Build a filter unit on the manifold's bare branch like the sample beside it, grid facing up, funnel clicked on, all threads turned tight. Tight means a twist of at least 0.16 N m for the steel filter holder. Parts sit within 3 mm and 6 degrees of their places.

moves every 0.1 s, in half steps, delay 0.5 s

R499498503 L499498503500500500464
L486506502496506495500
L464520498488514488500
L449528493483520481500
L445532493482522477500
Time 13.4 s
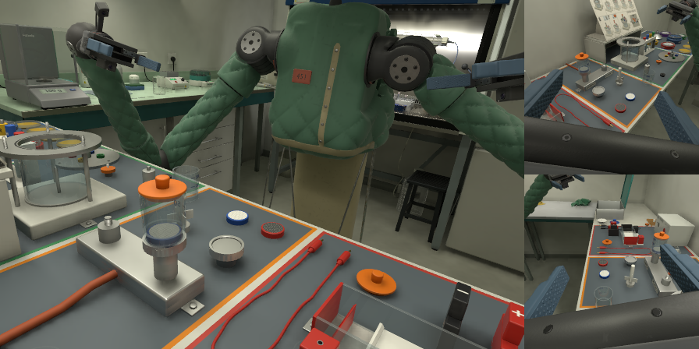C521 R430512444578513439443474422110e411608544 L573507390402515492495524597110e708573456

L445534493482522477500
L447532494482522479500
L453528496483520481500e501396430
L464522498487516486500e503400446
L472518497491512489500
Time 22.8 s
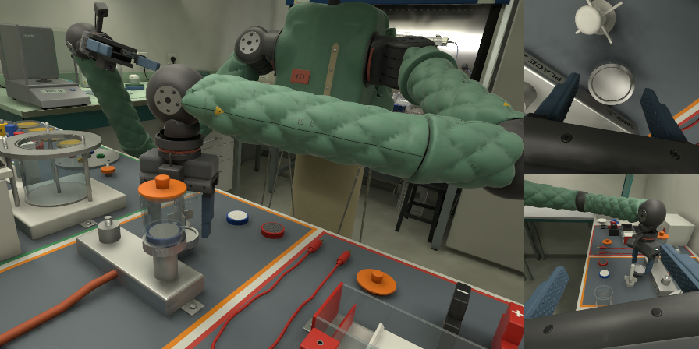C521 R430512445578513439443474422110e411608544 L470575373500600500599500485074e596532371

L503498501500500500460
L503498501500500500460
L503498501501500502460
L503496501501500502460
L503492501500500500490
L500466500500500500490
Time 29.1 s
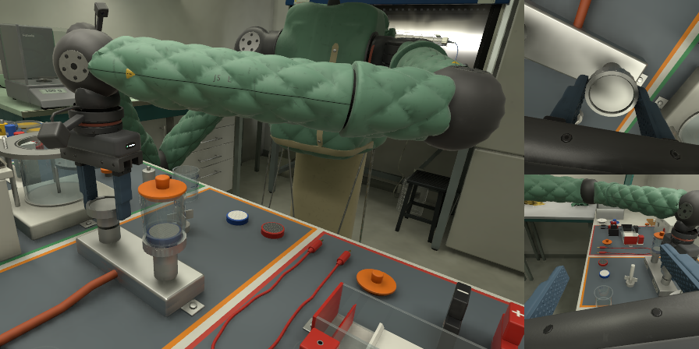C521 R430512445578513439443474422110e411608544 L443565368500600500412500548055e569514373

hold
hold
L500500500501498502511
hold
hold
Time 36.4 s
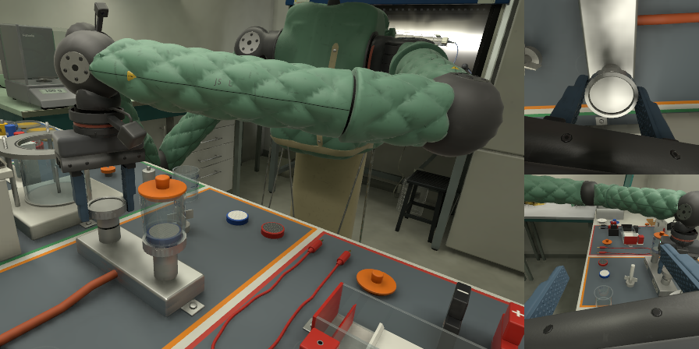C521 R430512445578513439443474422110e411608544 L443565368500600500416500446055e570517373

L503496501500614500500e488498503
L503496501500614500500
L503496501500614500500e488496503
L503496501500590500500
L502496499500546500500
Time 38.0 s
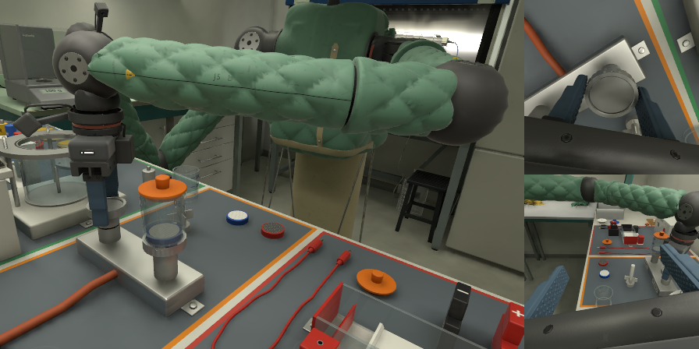C521 R430512445578513439443474422110e411608544 L443565368500600500483500598066e570513373

L503498501500386500500e489516505
L503498501500386500500
L503498501500388500500e489514505
L503498503500386500500
L503496501500386500500e491510504
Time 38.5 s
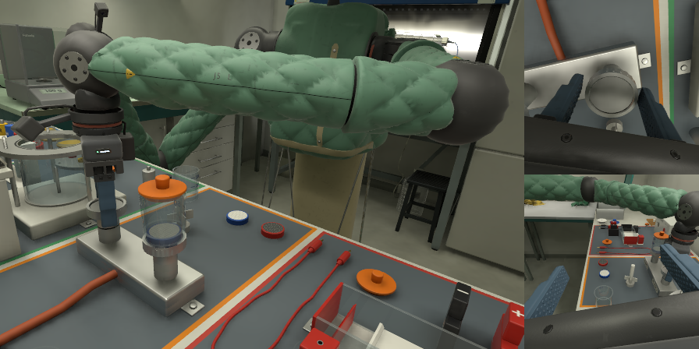C521 R430512445578513439443474422110e411608544 L443565368500600500443500582066e570513373

L503498501500388500500
L502496499500386500500
L503496501500384500500e489514505
L503496503500388500500
L503496503500388500500
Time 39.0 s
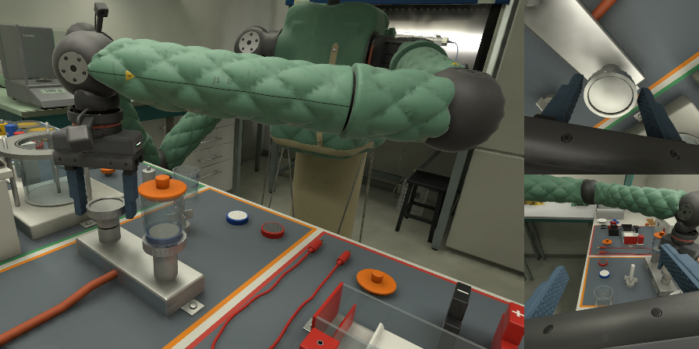C521 R430512445578513439443474422110e411608544 L443565368500600500400500491066e569516373

L503498501500388500500e487518505
L502498499500386500500
L503496501500386500500
L503498503501388502500e489516505
L503496501501386502500
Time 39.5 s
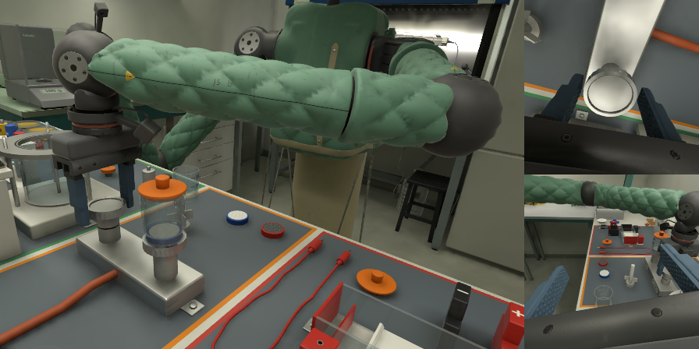C521 R430512445578513439443474422110e411608544 L443565368500600500457500410066e569518373

L504496500500388500500
L503498501500388500500e485520506
L501498502500386500500
L503496501500388500500e490518507
L503496501500386500500
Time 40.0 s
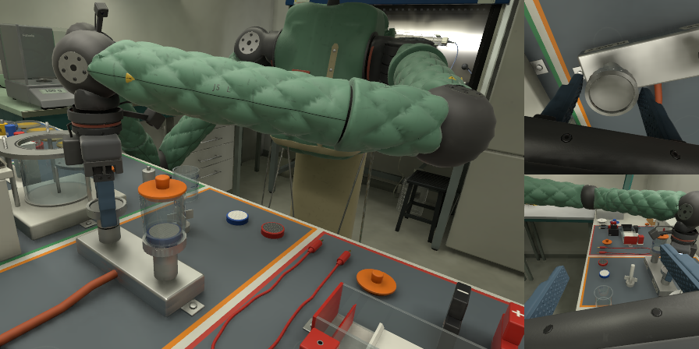C521 R430512445578513439443474422110e411608544 L443565368500600500557500417066e569521374

L503496501500386500500e488520507
L503498503501388502500
L503496501500386500500e486522508
L503498501500386500500
L503498501500412500500
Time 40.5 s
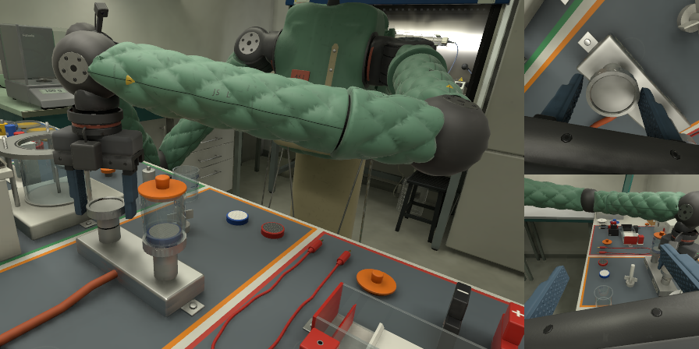C521 R430512445578513439443474422110e411608544 L443565368500600500600500507066e568525374

L504498500500456500500
hold
hold
hold
hold
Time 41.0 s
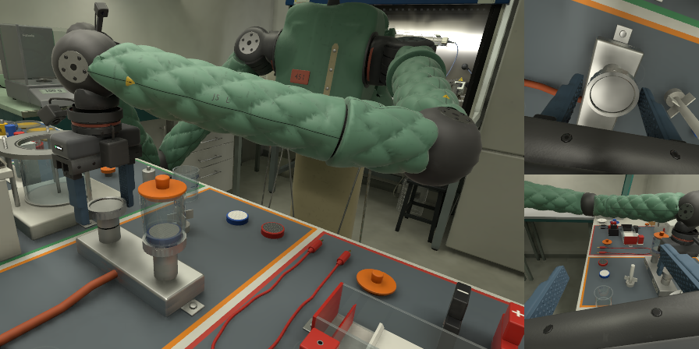C521 R430512445578513439443474422110e411608544 L443565368500600500544500590066e567530375

hold
hold
L504496500
Le492496501
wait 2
L503496501501500502460
L503496501500500500460
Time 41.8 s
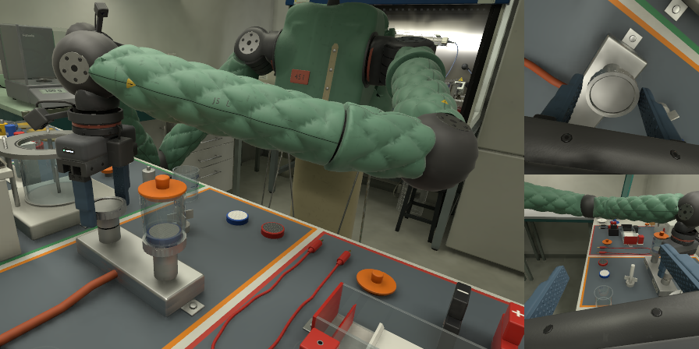C521 R430512445578513439443474422110e411608544 L443565368500600500526500597066e567532376

L503496501500500500460
L502496499500500500490
L502496499498508501490
L502496499498546501490
L502496499500588500500
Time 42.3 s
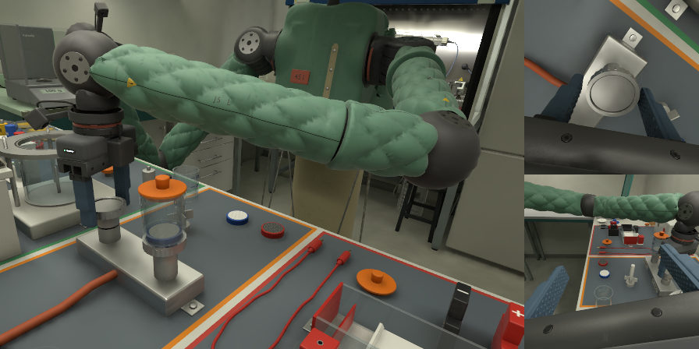C521 R430512445578513439443474422110e411608544 L443565367500600500526500597065e568531376

L502498499498610501500e495480498
L502498499498616501500
L502498499498612501500
L503498501501614502500e493484499
L503498501501614502500
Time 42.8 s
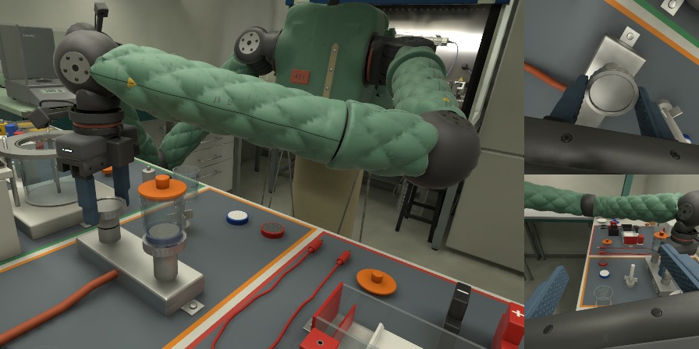C521 R430512445578513439443474422110e411608544 L443565368500600500538500592055e568531375

L503498501499614503500
L503498501499612503500
L503498501501616502500e494490501
L503498501501612502500
L504498500501612502500
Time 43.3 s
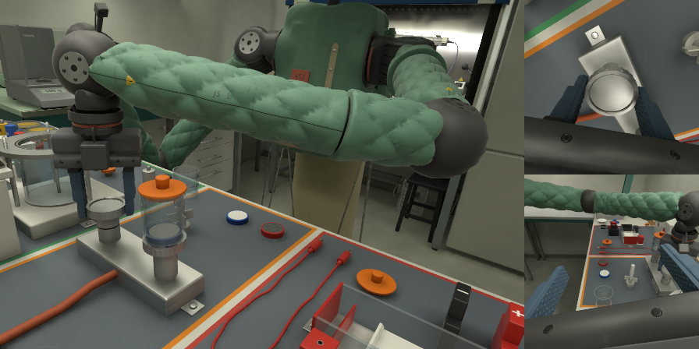C521 R430512445578513439443474422110e411608544 L443565368500600500599500515055e568525374

L504498500501614502500e494490501
L504498500501614502500
L504498500501614502500
L504498500500614500500e492492501
L504498498500616500500
